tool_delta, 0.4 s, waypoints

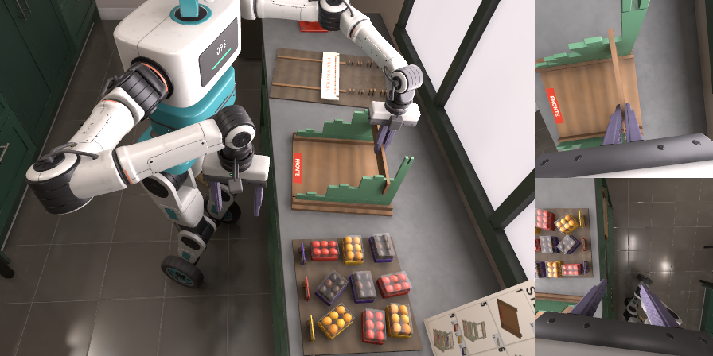R -41 746 491, 0 100 0, -99 0 11, 76. L 377 867 794, 0 100 -2, 100 0 -5, 7. Base. Camera 1816, 3 79 61, 100 -4 0

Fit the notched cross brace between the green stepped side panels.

R500500500 L500500500500501500518 B500500500
